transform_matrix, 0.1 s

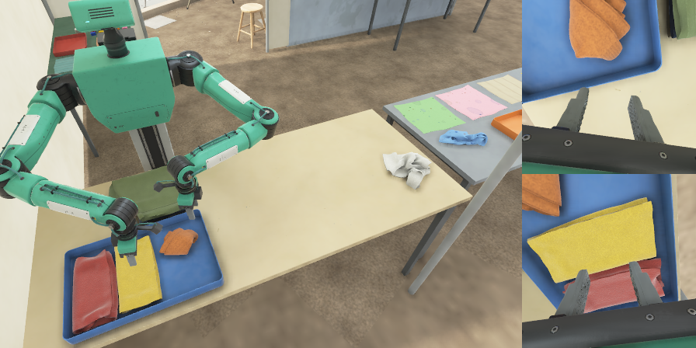R 675 -111 961, -1 -14 -99, 100 -10 0, 50. L 565 111 960, 0 1 -100, -92 38 1, 50. Base. Camera 1323 112 1870, -66 23 -72, 35 94 -2
right matrix: 0.096 0.995 -0.012 0.675 0.985 -0.097 -0.142 -0.111 -0.143 0.001 -0.990 0.961; gripper: 0.050
left matrix: -0.383 -0.924 -0.004 0.565 -0.924 0.383 0.007 0.111 -0.005 0.007 -1.000 0.960; gripper: 0.050
base: 0.000 0.000 0.000

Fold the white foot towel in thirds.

right matrix: 0.131 0.991 -0.018 0.663 0.985 -0.132 -0.112 -0.090 -0.114 -0.003 -0.993 0.961
left matrix: -0.476 -0.879 -0.006 0.576 -0.879 0.476 -0.003 0.148 0.005 0.004 -1.000 0.960
